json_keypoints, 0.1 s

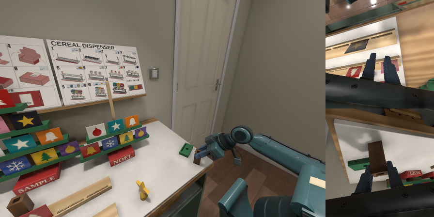R 340 -420 69, 59 31 -74, -47 88 0, 30. L 341 311 144, 19 -10 -98, 49 87 0, 18. Base. Head -35 22. Camera 106 -53 462, 76 -53 -37, -57 -82 0
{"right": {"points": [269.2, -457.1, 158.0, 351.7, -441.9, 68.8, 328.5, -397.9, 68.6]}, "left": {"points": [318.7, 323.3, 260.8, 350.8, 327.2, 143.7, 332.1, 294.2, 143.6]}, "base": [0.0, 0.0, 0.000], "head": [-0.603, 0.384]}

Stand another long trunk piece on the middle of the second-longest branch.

{"right": {"points": [269.8, -455.6, 166.0, 345.7, -427.7, 76.7, 336.3, -409.6, 76.7]}}
